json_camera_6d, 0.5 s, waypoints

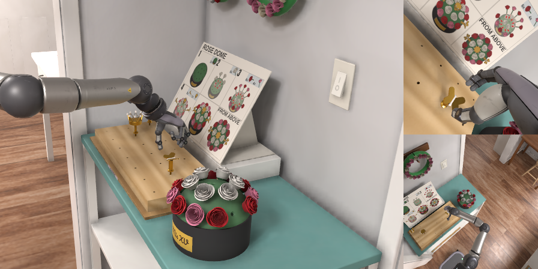R -86 27 1288, -5 90 43, 89 -15 43, 46, tips 13 10 104, 20 69 105, 5 69 105, -8 34 55. Base. Camera 1503, 3 -92 -39
{"arm": {"position": [-0.086, 0.027, 1.288], "rotation": [-0.453, -0.405, 0.795, 0.890, -0.151, 0.430], "gripper": 0.046, "thumb": [0.013, 0.010, 0.104], "index": [0.020, 0.069, 0.105], "middle": [0.005, 0.069, 0.105], "ring": [-0.008, 0.034, 0.055]}, "base": [0.000, 0.000, 0.000]}

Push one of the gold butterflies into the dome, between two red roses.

{"arm": {"position": [-0.087, 0.071, 1.308], "rotation": [-0.465, -0.405, 0.788, 0.884, -0.153, 0.442], "gripper": 0.043, "thumb": [0.013, 0.011, 0.104], "index": [0.020, 0.066, 0.105], "middle": [0.005, 0.067, 0.105], "ring": [-0.009, 0.034, 0.055]}, "base": [0.000, 0.000, 0.000]}
